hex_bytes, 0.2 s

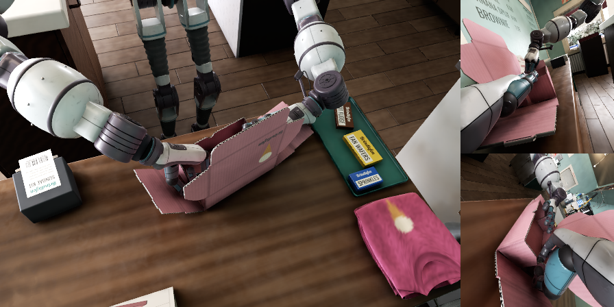R -47 801 413, 27 89 -38, 88 -6 47, 0, tips 24 46 133, 28 64 136, 9 56 78. L 126 850 586, -47 87 -15, 59 44 67, 34, tips 69 -130 91, 37 -177 119, 9 -191 124. Base. Camera 835, 4 84 55, 100 -4 0

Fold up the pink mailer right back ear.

800800800800800800FED7EA7A78297E785984D8008008008107F87F880D81480BB2281D8118098008008007F380D801800800800
